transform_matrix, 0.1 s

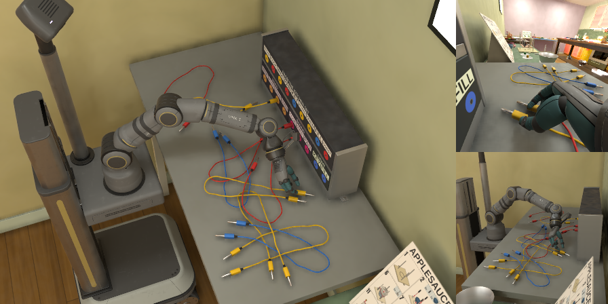R 569 -336 32, 51 -36 -78, -58 -82 0, 11, tips 13 23 104, 13 56 105, 6 37 62. Base. Camera 3 -1335 1580, 20 61 -77, 94 -34 -2
matrix: 0.639 -0.576 0.509 0.569 -0.450 -0.817 -0.360 -0.336 0.623 0.001 -0.782 0.032; gripper: 0.011; thumb: 0.013 0.023 0.104; index: 0.013 0.056 0.105; middle: 0.006 0.037 0.062
base: 0.000 0.000 0.000

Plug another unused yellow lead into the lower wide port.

matrix: 0.637 -0.577 0.511 0.575 -0.450 -0.816 -0.361 -0.338 0.626 0.000 -0.780 0.013; gripper: 0.013; thumb: 0.013 0.021 0.105; index: 0.013 0.058 0.105; middle: 0.006 0.037 0.063
